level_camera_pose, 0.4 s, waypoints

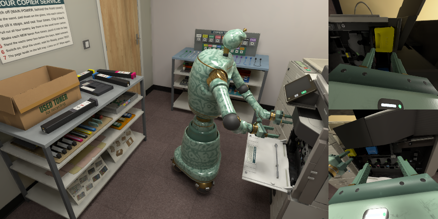R 724 810 1085, 99 13 -11, -11 -1 -99, 78. L 971 854 1297, 92 0 -40, -9 -98 -20, 46. Base. Camera 1629, 0 50 86, 100 0 0
R681703521599513489489499401078 L743714574592500460491402480046 B500500500

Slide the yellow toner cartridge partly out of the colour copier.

L743713574592500460491403480068 B500500499
